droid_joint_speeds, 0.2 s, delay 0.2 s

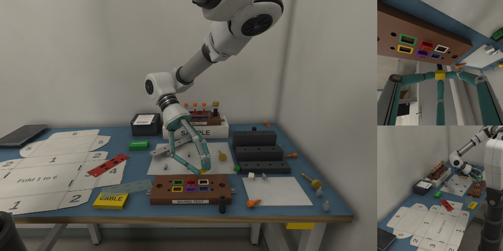R joints 71 55 -110 95 -102 105 -45, 267 -412 88, -56 -49 -67, 17 -86 49, 15, tips 0 -17 199, 14 9 199, -6 5 197. Torso joints 527. Base. Camera -220 -435 435, 91 11 -41, 10 -99 -4

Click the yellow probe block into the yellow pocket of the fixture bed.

[-0.11, -0.86, -0.37, -0.83, 0.41, 0.19, -0.35, 0.99, 0.000, -0.010, 0.006, 0.010, 0.016, 0.007, -0.006, -0.002, 0.003, -0.002, 0.000, 0.000, 0.00]
